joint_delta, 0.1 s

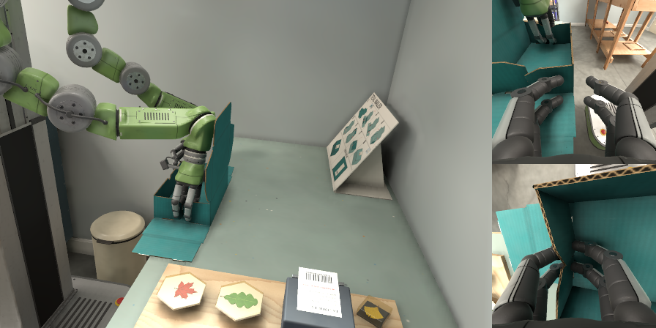R joints -25 1 46 41 32 -125 -21, 468 -73 841, -11 -27 -96, 1 96 -27, 0, tips 17 -9 145, 18 4 143, -18 1 140, -18 -12 146. L joints 33 -6 51 19 105 -140 14, 388 180 858, -6 -92 -40, -100 6 1, 33, tips 18 25 146, 18 -24 146, -18 -26 146, -18 25 146. Torso joints 798. Base. Camera 726 -888 1381, -11 91 -41, 99 15 7

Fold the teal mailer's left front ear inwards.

R502504484494496513491500t501516492i500479489m500484492r500529486 L456458516524506546495502t500499500i500499500m500500500 T499 B500500500
